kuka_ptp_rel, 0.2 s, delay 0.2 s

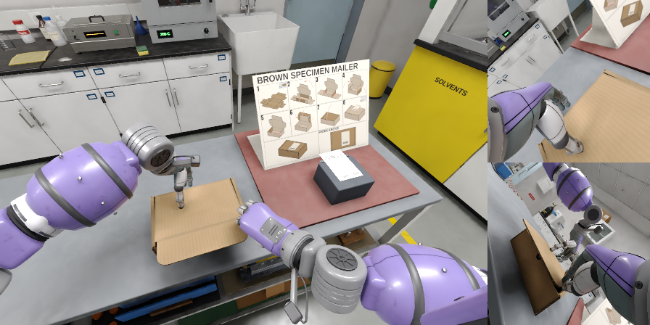R joints 20 56 -51 138 -34 -44 53, 377 -104 110, 61 5 -79, 63 57 52, 0, tips 15 42 124, 21 52 125, 4 51 125, -13 51 121. L joints 79 23 -70 88 45 -78 44, 528 25 82, -24 6 -97, -93 26 25, 73, tips 15 -3 125, 21 -90 126, 4 -91 125, -12 -91 121. Torso joints 471. Base. Head -17 46. Camera 144 -24 561, 67 -21 -72, -30 -96 0

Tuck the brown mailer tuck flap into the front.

R: PTP_REL {A1 -4.34, A2 -15.39, A3 -2.27, A4 -6.60, A5 -15.05, A6 -5.38, A7 6.52}
R: SET_thumb({thumb_x -0.8, thumb_y -5.8, thumb_z 2.4})
R: SET_index({index_x 0.3, index_y 3.4, index_z 1.6})
R: SET_middle({middle_x -0.1, middle_y 1.4, middle_z 0.8})
R: SET_ring({ring_x 0.5, ring_y 2.2, ring_z 0.0})
L: PTP_REL {A1 0.47, A2 0.07, A3 -1.22, A4 -0.08, A5 0.09, A6 0.98, A7 0.79}
L: GRIP(72.1)
L: SET_thumb({thumb_x 0.2, thumb_y -1.0, thumb_z 0.2})
